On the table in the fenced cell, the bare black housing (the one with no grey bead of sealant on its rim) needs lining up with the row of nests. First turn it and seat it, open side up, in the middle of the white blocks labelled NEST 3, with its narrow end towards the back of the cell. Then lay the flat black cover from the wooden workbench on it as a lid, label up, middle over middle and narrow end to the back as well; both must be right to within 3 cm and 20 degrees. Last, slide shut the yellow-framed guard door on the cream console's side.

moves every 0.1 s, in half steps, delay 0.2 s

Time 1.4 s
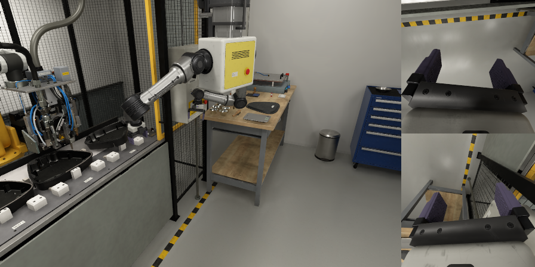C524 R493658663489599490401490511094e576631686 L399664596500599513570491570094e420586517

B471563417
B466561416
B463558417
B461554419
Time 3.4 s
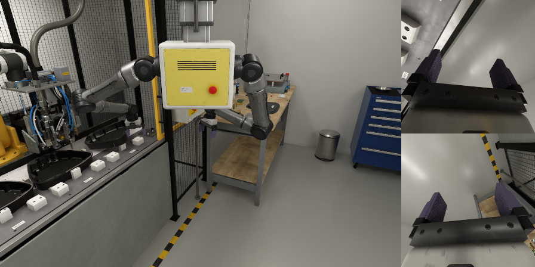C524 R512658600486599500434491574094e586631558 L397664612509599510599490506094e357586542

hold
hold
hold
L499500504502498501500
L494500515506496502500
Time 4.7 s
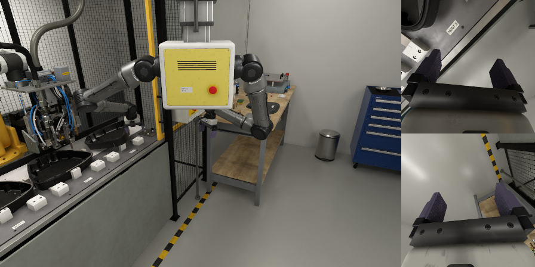C524 R511658600486599500434491574094e586631558 L389661631498592538597493522094e358586547

L468444603552484498500e503498527
L474432606553490494500e503494527
L482426602554496492500e504494529
L490420597551502489500e505492532
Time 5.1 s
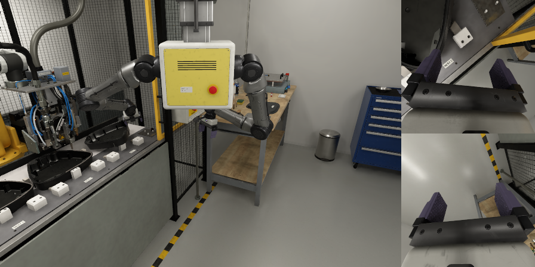C524 R511658600486599500434491574094e586631558 L382649656493570571594480529094e358585552

L499420589548510486500e505490534
L507420579542518485500e505488534
L513426569533524485500e505488534
L517434557524526486500e505486534
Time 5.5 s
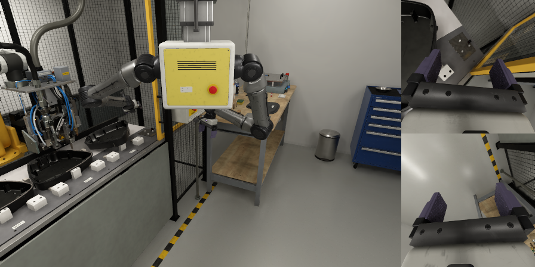C524 R511658600486599500434491574094e586631558 L381634673501545589592465516094e359583560

L519446547514530490500e505484534
L518456538503530492500e505482532
L512470530493528495500e505478532
L503482520484526498500e505476532
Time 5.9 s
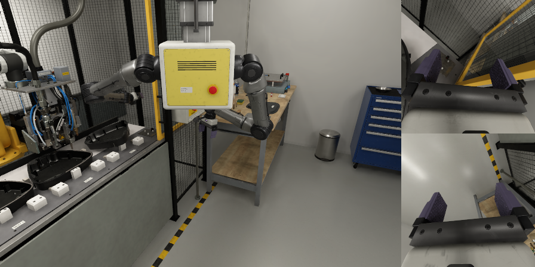C524 R511658600486599500434491574094e586631558 L384621685523530593589456492094e361580567

L494490515478520503500e504476529
L481500510470514506500e504476529
L470506506467506509500e505476527
L459506502464498512500e504474525
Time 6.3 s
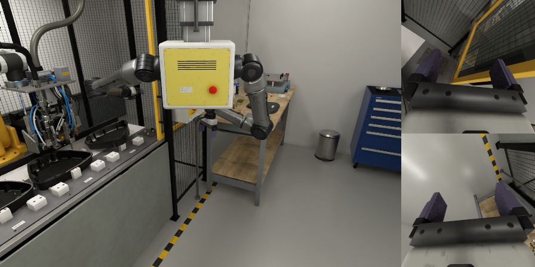C524 R511659600486599500434491574094e586631558 L384618689538541583587454483094e362575574

L451506499465492515500e504476525
L444504496467488515500e503476520
L440500495469484514500e503476520
L441498493471480515500e503478516
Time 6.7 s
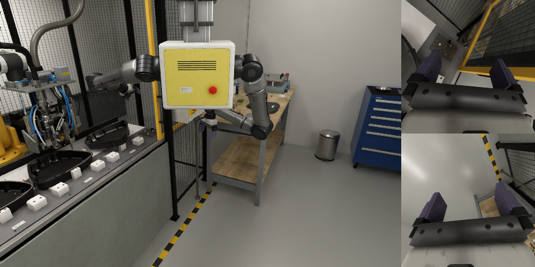C524 R511658600486599500434491574094e586631558 L374619689530567568592460498094e362570578

L443496492476480514500
L448494491480480514500
L456492492483482511500
L464492493486484508500
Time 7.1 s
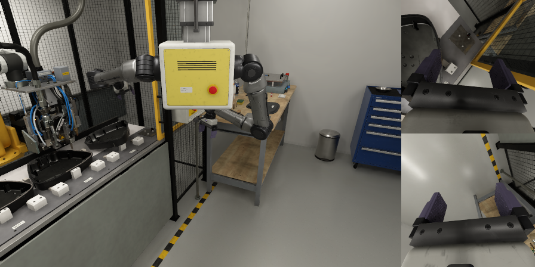C524 R511658600486599500434491574094e586631558 L361618688513581558594472518094e363565581

L474494495491488507500
L484498496
L494500500497498501500
L498500499
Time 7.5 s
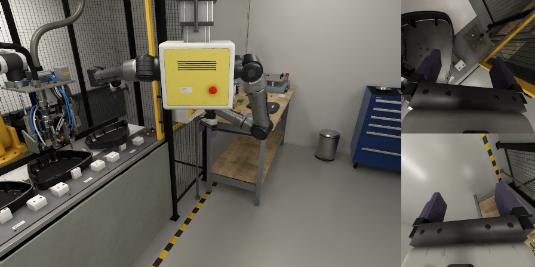C524 R511658600486599500434491574094e586631558 L356617687504585553593478528094e363563582

hold
hold
hold
R500504500 L500504500
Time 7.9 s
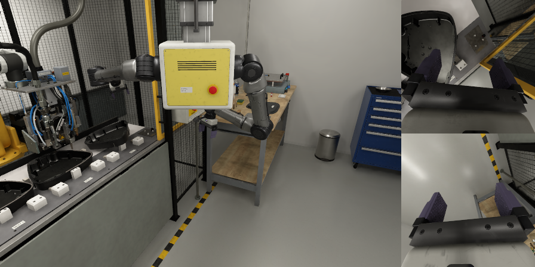C524 R511658600486599500434491574094e586631558 L355617687504585552593478528094e363563583

R500514500e500512500 L500514500e501516498
R500526500e500526500 L500526500e501530498
R501534498e500538500 L502536501e500538500
R500542500e500542500 L502542501e500542500
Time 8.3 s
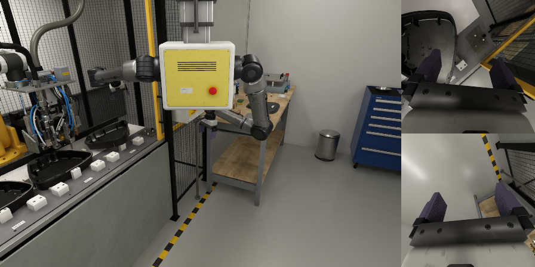C524 R511662600486599500434491574094e586634558 L355620686504585552593478528094e363567583

R500552500e501544498 L500552500e502548501
R500552500e501544498 L500552500e502546501
R500546500e501544498 L500546500e500544500
R500542500e500544500 L500540500e498542499
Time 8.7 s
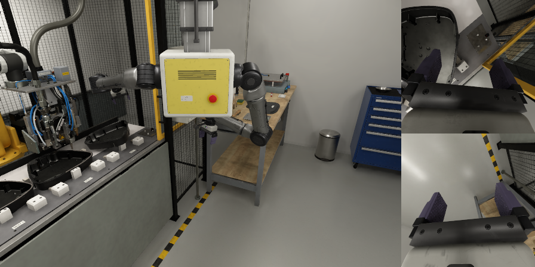C524 R511673600486599500434491574094e586643558 L356632687504585552593478528094e364576583

R500544500e500544500 L498544499e500544500
R500542500e500544500 L500544500e500544500
R500542500e500542500 L500542500e500544500
R500542500e500542500 L500542500e500542500
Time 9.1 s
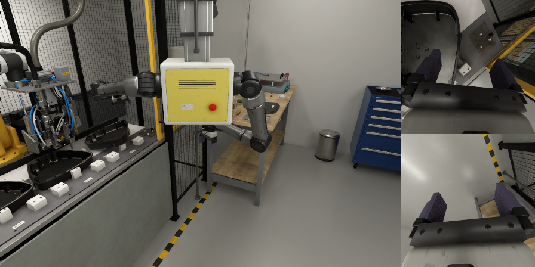C524 R511681600486599500434491574094e586652558 L355640686504585552593478528094e364586583

R500544500e500542500 L500544500e500544500
R500540500e500542500 L500542500e500542500
R500540500e500542500 L500540500e498540499
R500542500e500542500 L500542500e498542499
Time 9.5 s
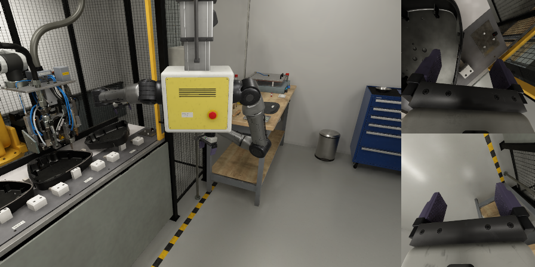C524 R511691600486599500434491574094e586661557 L355650687504585552593478528094e364595583

R500542500e500542500 L500540500e500542500
R500540500e500542500 L500540500e500542500
R500542500e500542500 L500544500e500542500
R500542500e500542500 L500544500e500542500
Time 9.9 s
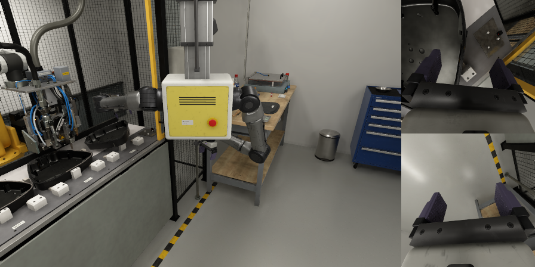C524 R511699600486599500434491574094e586670558 L355658687504585552593478528094e364604583

R500538500e499542502 L500538500e498540499
R500530500e499542504 L500528500e497538497
R499520502e499530504 L500518500e497526497
L499508502
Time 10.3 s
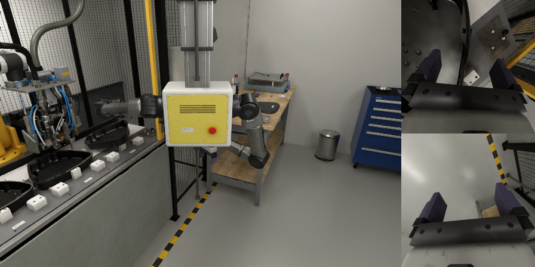C524 R511708600486599500434491574094e586679558 L355666686504585552593478528094e363612583

hold
hold
hold
R501502498 L501502498
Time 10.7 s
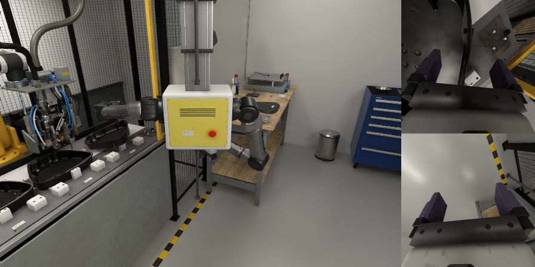C524 R511708600486599500434490574094e586681558 L355667687504585552593478528094e363614583

L502504501500500500460
L504522508502500501460
L505542515501500503460
L506556517499500502460
L508558520500500500466
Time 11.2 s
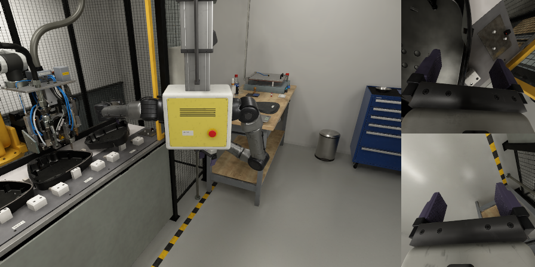C524 R511708600486599500434491574094e586681558 L356670688504585553593478528085e365616585

L506554519500498500500
L505546515
L503526510
hold
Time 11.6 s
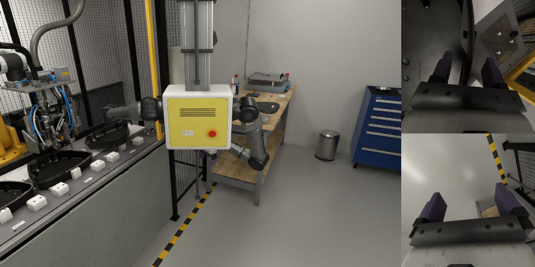C524 R511708600486599500434491574094e586681558 L357681692503585552593479529049e372622591

hold
L500500500499500502460
L500502500499500502460
L500500500500500500460
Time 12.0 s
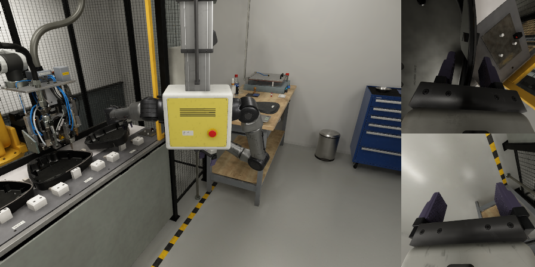C524 R511708600486599500434491574094e586681558 L357683692503585552593479529047e372622591

L500500500
L500500500500500500460
L500500500500500500466
hold
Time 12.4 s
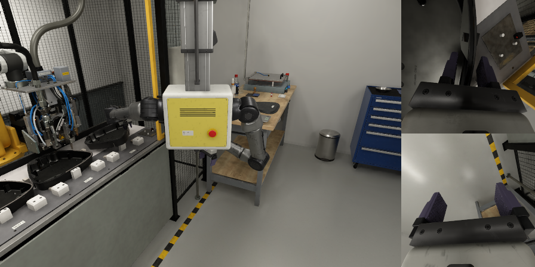C524 R511708600486599500434491574094e586681558 L357683692503585552593479529029e372622591

L500500500
hold
hold
hold
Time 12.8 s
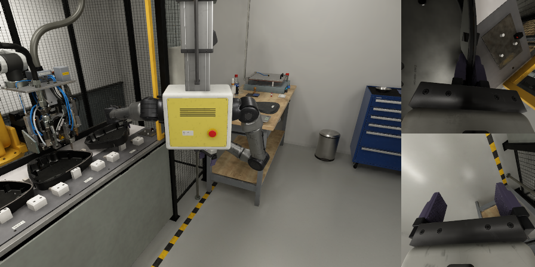C524 R511708600486599500434491574094e586681558 L357684692502585552593480529012e372622591

hold
L500500500500502506500
L499498502496502516500
L501498504494502521500
L501498504494500523500
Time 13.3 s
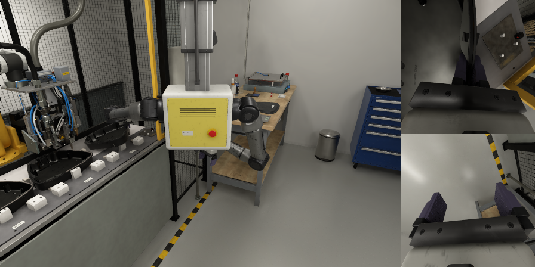C524 R511708600486599500434491574094e586681558 L357683692498586551595485529011e372621592

L499496504493500525500
L501496504493500525500
L499496504492502529500
L497494501492504527500
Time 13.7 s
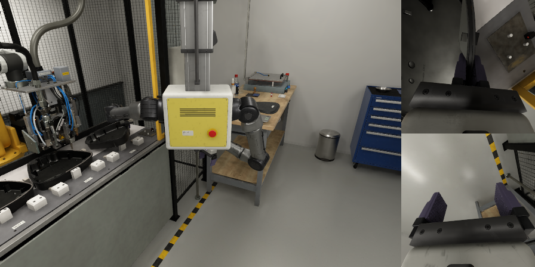C524 R512708600486599500434491574094e586681558 L358683693485587547596501529012e373620594

L500496487494512523500
L504498472494520517500
L504500459496530511500
L507500451495534507500
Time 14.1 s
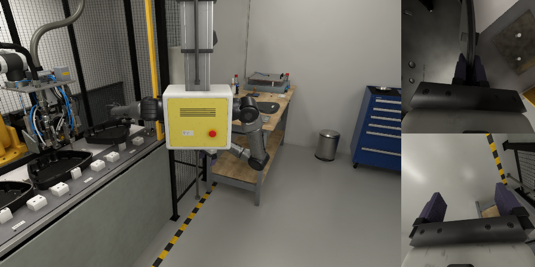C524 R512708600486599500434491574094e586681558 L358683692475585546596515523012e371618592

L507500447496534505500
L505498444499534504500
L498500442499536504500
L492500440498534506500
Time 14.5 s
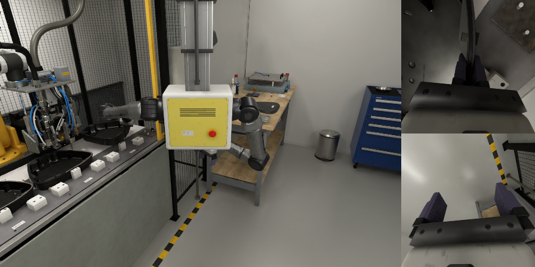C524 R512708600486599500434491574094e586681558 L360683680488585551598517494012e362616580

L489500436498532506500
L490498439500532506500
L489498449500526506500
L491498467498518506500
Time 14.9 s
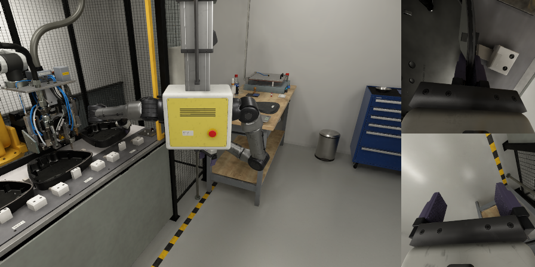C524 R512708600486599500434491574094e586681558 L359684668500585552594517472012e355612567

L493498485499508504500
L497498497502502507500
hold
hold
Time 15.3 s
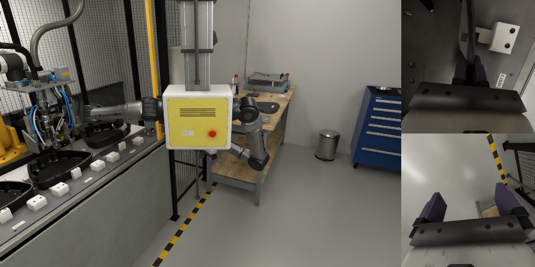C524 R512708600486599500434491574094e586681558 L358684662506585552590518461012e354611563

L496516501
L496534499502500505500
L499546497
L498546499
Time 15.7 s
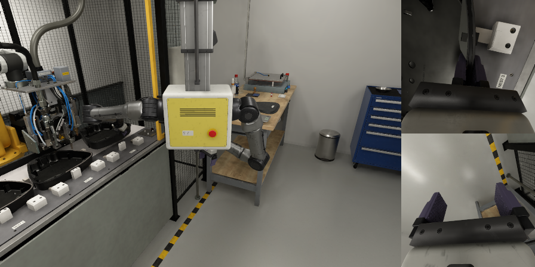C524 R511708600486599500434491574094e586681558 L358687662505585552590518461012e354612564

L495542502
L495536502
L496528501
L496522501500500500526e505506508
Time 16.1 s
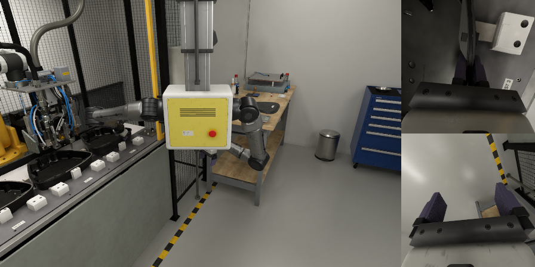C524 R512708600486599500434491574094e586681558 L358697662505585553590518461012e356617567

L496512501e504500508
L495502502501500504500
hold
hold
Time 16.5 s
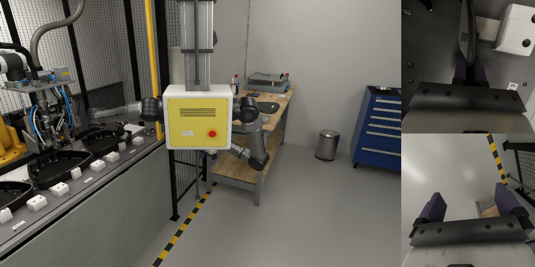C524 R511708600486599500434491574094e586680558 L358700662507585553591517461011e357618568

hold
hold
hold
hold
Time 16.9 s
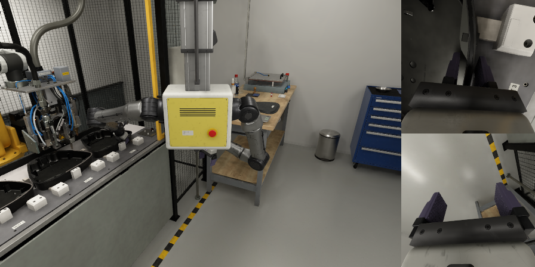C524 R511708600486599500434491574094e586681558 L358700662505585553590519461038e357617568

hold
L498474499
L498448499
L500430500
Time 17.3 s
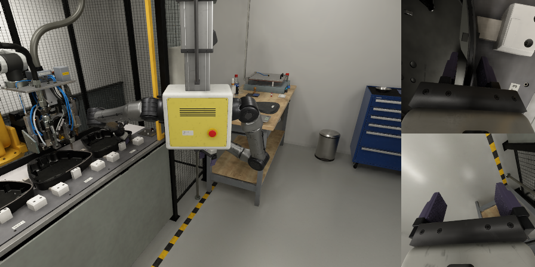C524 R512708600486599500434491574094e586681558 L358699662505585553590519461038e356617567

L507426498500500500540
L527426497499500497540
L549430494499500497540
L573438493499500497540
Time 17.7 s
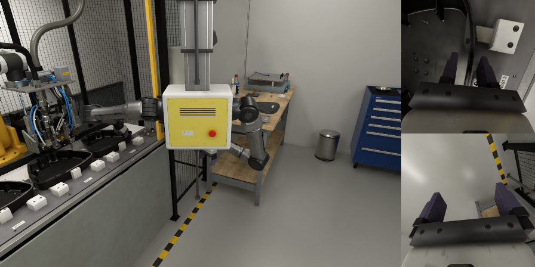C524 R511708600486599500434491574094e586681558 L360683661505585553590519461038e353610563

L590444493499498497540
L599448492499498496540
L601450492499500496500
L599450492497500497500
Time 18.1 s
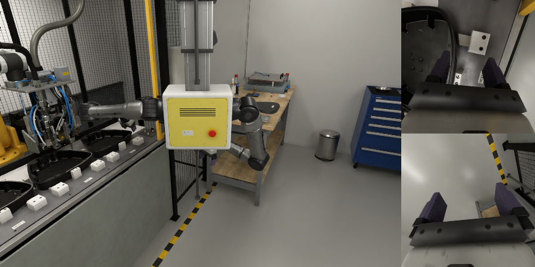C524 R511708600486599500434491574094e586681558 L378670660506585553591517462072e352606561

L599450492497500497500
L599448492498498495500e509492529
L599450492
L598448493499500497500
